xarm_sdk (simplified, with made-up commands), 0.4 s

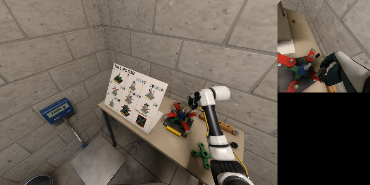R 539 -370 169, -1 0 -100, 100 -1 -1, 17, tips 15 30 124, 23 60 125, 7 63 125, -10 42 59, -21 41 53. Base. Camera 78 -8 696, 76 -3 -65, -4 -100 0
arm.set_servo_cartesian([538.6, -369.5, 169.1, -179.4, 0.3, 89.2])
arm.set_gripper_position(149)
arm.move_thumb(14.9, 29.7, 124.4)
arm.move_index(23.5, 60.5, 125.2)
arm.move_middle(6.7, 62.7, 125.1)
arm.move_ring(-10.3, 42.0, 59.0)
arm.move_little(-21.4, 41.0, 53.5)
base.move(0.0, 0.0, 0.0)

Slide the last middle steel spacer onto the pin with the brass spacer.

arm.set_servo_cartesian([537.4, -369.8, 167.7, -179.5, 0.3, 89.2])
arm.set_gripper_position(12)
arm.move_thumb(15.0, 35.9, 122.7)
arm.move_index(23.6, 57.8, 124.7)
arm.move_middle(6.5, 59.5, 124.4)
arm.move_ring(-10.6, 42.2, 58.2)
arm.move_little(-20.8, 41.0, 53.6)
base.move(0.0, 0.1, 0.0)
